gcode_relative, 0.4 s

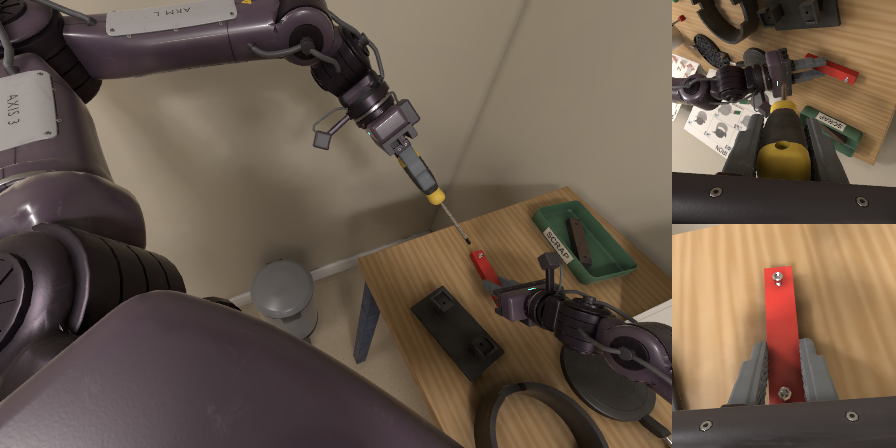R 560 -55 879, 46 52 -72, 75 -66 1, 25. L 478 148 1149, 6 -73 -68, 65 55 -53, 33. Base. Camera 115 45 1506, 47 35 -81, 60 -80 0

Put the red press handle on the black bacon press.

T1 G91 G1 X-0.9 Y0.2 Z14.1 A0.0 B0.0 C0.0 S0.4
T2 G91 G1 X0.0 Y0.0 Z0.0 A0.0 B0.0 C0.0 S0.2
